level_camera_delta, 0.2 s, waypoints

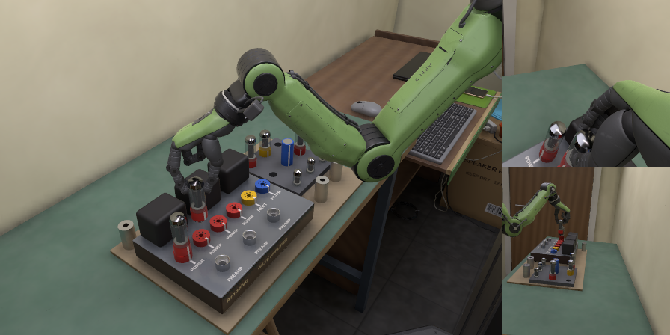R -104 451 584, -5 98 -21, -100 -3 9, 22, tips 15 27 124, 24 64 126, 6 63 125, -10 43 56. Base. Camera 653, -1 58 81, 100 1 0

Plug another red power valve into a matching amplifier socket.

R500522500501499501485t500516495i499492498m500492497r500500500 B500500500
